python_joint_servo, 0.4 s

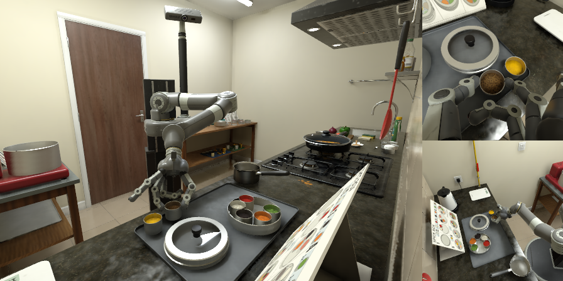R joints -57 87 -71 124 129 60 -4, 671 -71 61, 69 -18 -71, -22 -97 3, 51, tips 0 -39 176, 30 126 155, 0 35 179, -30 -25 119. Torso joints 851. Camera 1299 -174 419, -91 35 -22, 36 93 0
arm.servo_j([-1.003, 1.525, -1.232, 2.158, 2.247, 1.051, -0.068])
arm.gripper.move(0.051)
arm.move_thumb(0.000, -0.039, 0.176)
arm.move_index(0.030, 0.126, 0.155)
arm.move_middle(0.000, 0.035, 0.179)
arm.move_ring(-0.030, -0.025, 0.119)
torso.move(0.851)

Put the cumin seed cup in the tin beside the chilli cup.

arm.servo_j([-1.044, 1.392, -1.328, 2.190, 2.077, 1.102, -0.118])
arm.gripper.move(0.036)
arm.move_thumb(0.000, -0.032, 0.174)
arm.move_middle(0.000, 0.023, 0.177)
